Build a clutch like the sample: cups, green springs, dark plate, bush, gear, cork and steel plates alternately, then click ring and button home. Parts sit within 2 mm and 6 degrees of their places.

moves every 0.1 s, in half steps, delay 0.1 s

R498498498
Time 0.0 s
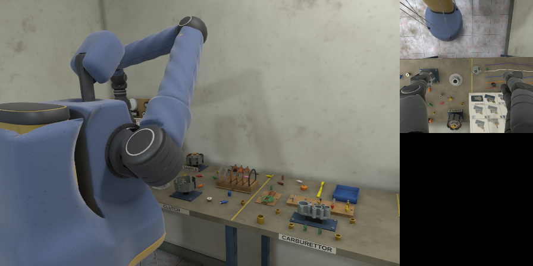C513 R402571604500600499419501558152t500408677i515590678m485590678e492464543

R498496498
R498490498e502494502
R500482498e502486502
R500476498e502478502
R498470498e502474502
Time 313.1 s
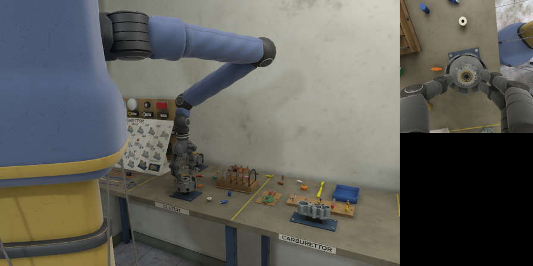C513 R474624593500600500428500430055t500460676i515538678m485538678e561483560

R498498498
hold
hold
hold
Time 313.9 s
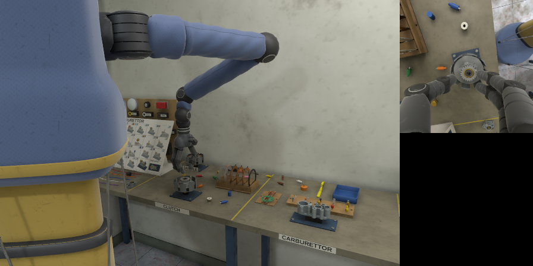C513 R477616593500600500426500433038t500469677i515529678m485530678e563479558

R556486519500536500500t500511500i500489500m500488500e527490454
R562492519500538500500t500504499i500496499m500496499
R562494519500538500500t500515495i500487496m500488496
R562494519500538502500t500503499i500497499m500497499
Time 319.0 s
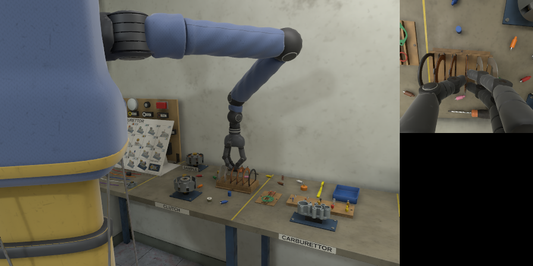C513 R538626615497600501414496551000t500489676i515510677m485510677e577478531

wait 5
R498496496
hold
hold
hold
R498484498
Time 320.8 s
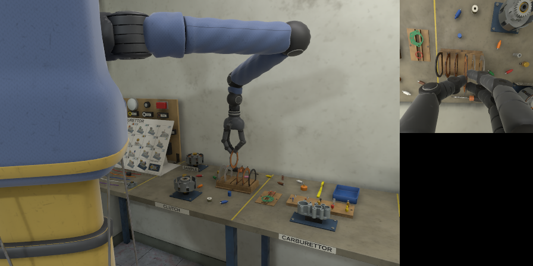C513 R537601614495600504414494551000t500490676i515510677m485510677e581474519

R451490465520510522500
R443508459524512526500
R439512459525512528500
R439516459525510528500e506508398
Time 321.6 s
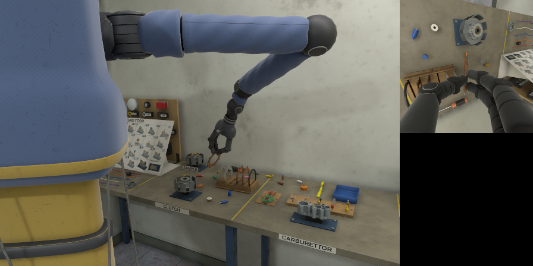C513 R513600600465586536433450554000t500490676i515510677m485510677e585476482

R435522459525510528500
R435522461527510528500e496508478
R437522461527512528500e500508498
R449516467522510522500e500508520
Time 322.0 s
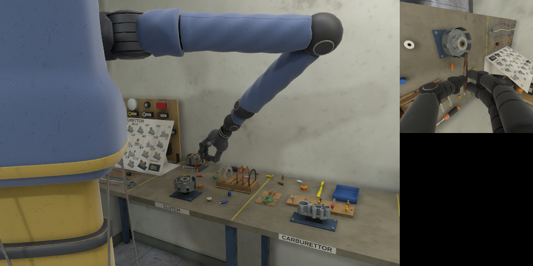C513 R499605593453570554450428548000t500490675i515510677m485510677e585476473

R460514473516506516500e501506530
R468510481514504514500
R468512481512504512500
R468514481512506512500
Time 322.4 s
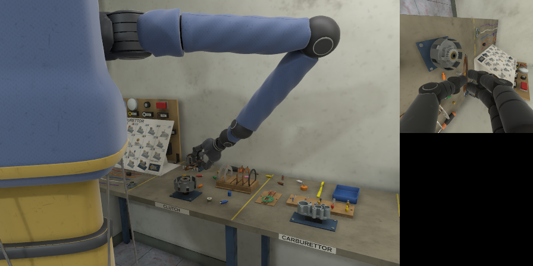C513 R490607588448555565463417541000t500490675i515510677m485510677e585477479

R468520483512506512500
R468524483512504512500
R468524485512504510500
R476536488508504506500
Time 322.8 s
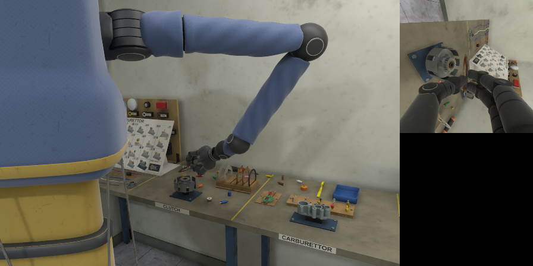C513 R484612584446545571472411536000t500490675i515510677m485510677e584481499

R488546492504502504500
R494534496
R496512498
Rt500521489m500482491
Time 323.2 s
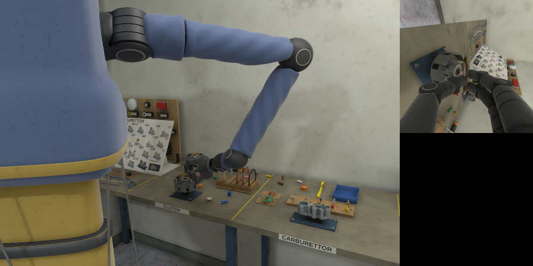C513 R481620583445541573476409533000t500490675i515510677m485510677e580489515

hold
hold
R498504502504500502500e496516508
R494512504508500506500e488536526
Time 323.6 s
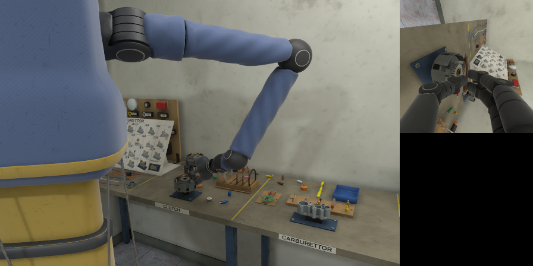C513 R481620583445541573476409533000t500490675i515510677m485509677e580490516

R494514502508500506500e488538522
R496510500e492526510
R496510498502502500500e496518504
R496508498e496516502
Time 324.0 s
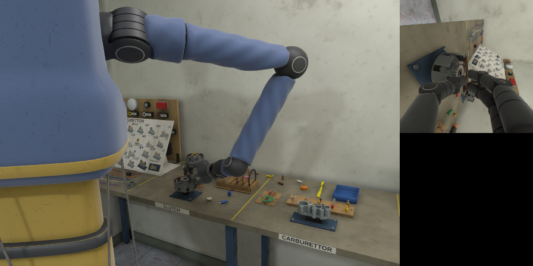C513 R481623584444536575479407529000t500490675i515510677m485509677e578496519

R498508496e498512498
R498508498e498512498
R498504500e498510498
hold
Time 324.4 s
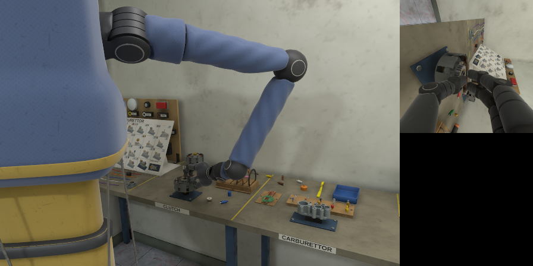C513 R480626584444535575479406528000t500490675i515510677m485509677e578499519

hold
hold
Rt500513494i500489495m500489495
R498496498t500502499i500498499m500498499e502500492
R498494498t500499500i500501500m500501500e504500484
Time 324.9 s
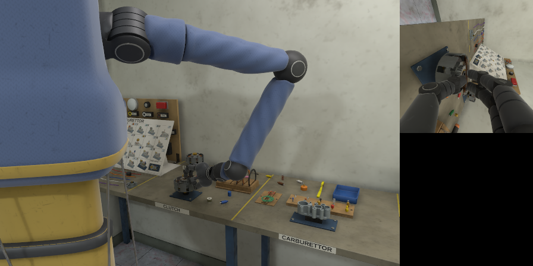C513 R480626584444535575479406529000t500489676i515510677m485510677e578499519

Rt500498500i500502500m500502500e504500484
R500496496t500497500i500503500m500503500
R500496494e502500488
R504496488t500498500i500502500e504498482
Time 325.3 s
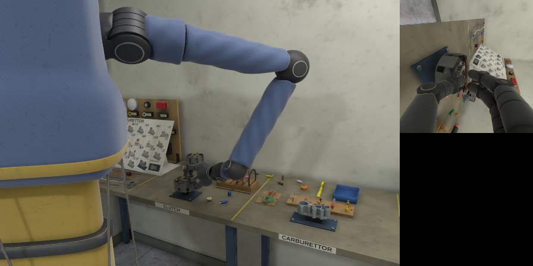C513 R481626584444535575479406529004t500486676i515513678m485513678e578499516

R510498482e506494480
R512496482e504498480
R510492480e504494482
R508478482e509484468
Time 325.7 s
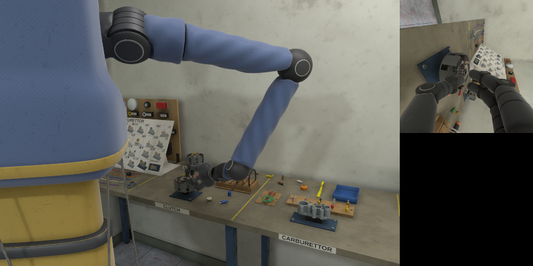C513 R483625581444535575479406529007t500484676i515514678m485514678e580498512

R506462486i500501500m500501500e513470458
R508448486t500499500m500502500e515454454
R510440488500498498500i500501500
R508454498492494492500t500498500i500501500
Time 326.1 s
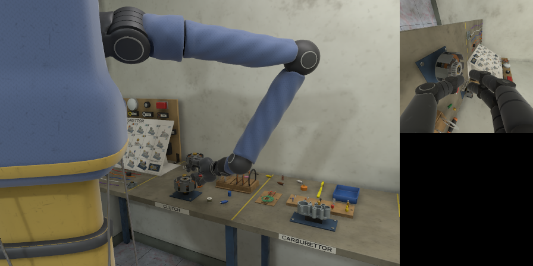C513 R485617578445536575479407529008t500484676i515515678m485515678e582491504

R506474512484492484500
R506486520478490478500
R506494522476490474500
R508496524474490474500
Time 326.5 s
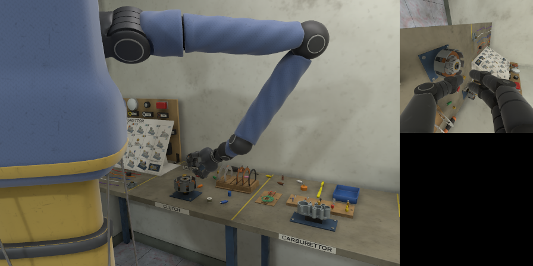C513 R487612581446551567465414538010t500483676i515516678m485516678e585478495

R506498524474488474500
R506498524474488474500
R504498526474490474500
R504498526474490474500
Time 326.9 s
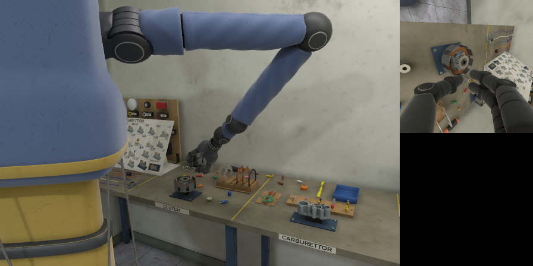C513 R488613586453572552446430548011t500482676i515516678m485516678e585472491

R502498526474488474500
R502500526475488472500
R502500526475490472500
R502500526474490474500
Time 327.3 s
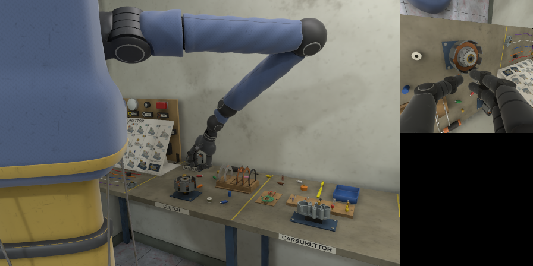C513 R490614591466588534430452553011t500482676i515516678m485516678e585476498

R499500528474490474500
R499502528475490472500
R500502526473490472500
R498502524473490472500
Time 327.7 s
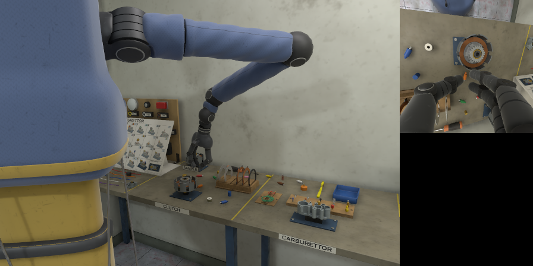C513 R492615597482597516419476554011t500482676i515516678m485516678e581484516

R496502524476490474500
R496502514484494484500
hold
hold
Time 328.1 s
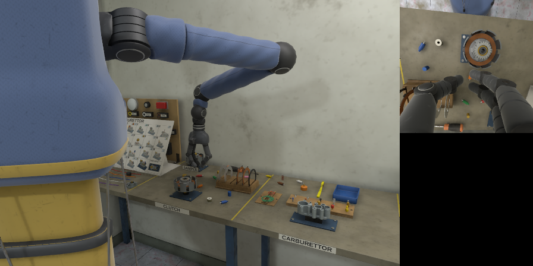C513 R493616601496600502414496551011t500482676i515516678m485516678e574490535

R496498496500500498500
hold
R500498502i500501500m500501500
R520494514e504486496
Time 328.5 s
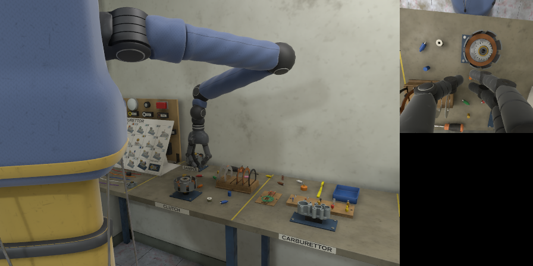C513 R492616601497600502414497551011t500482676i515516678m485516678e573491537

R541490529e506484490
R561486543
R573486549
R577484553
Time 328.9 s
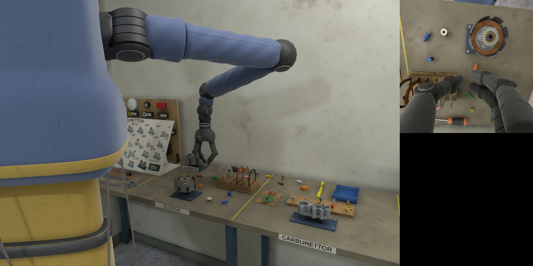C513 R503614609497600502414497551012t500482676i515517678m485516678e574488536

R575486553
R573494551
R563506545
R539524529
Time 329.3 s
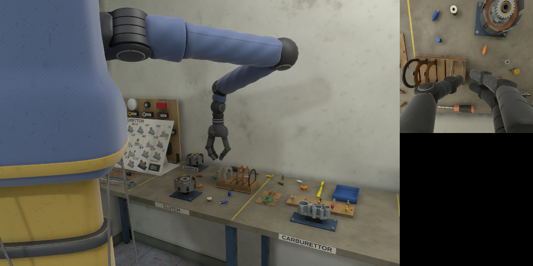C513 R520613621496600501414496551012t500482676i515517678m485516678e575487534

R516534510
R502524500
hold
hold
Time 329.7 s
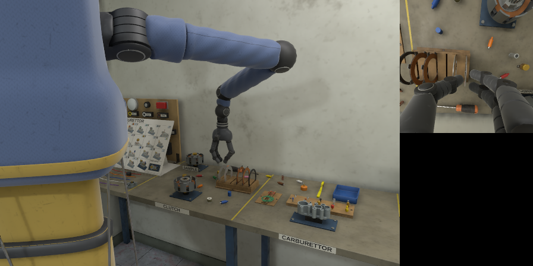C513 R524619624497600501414497551012t500482676i515517678m485516678e574489536

hold
R498514498e496502510
R500530500
R500528502
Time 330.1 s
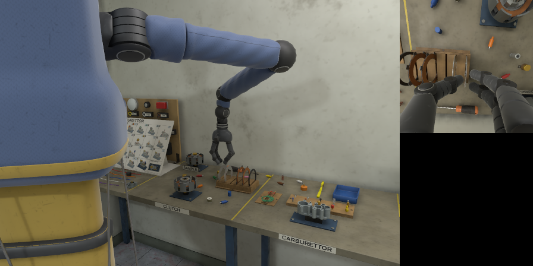C513 R523622624497600502414497551012t500482676i515517678m485516678e573489536

R498520498
R496514498
R498512496
R498506496
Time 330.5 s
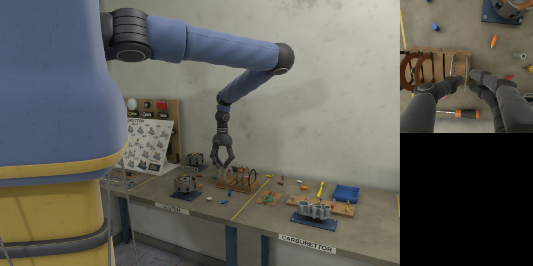C513 R523627624497600502414496551012t500482676i515517678m485516678e572491538

hold
hold
Rt500503500i500496500m500496500
Rt500504500
Ri500496500m500495500
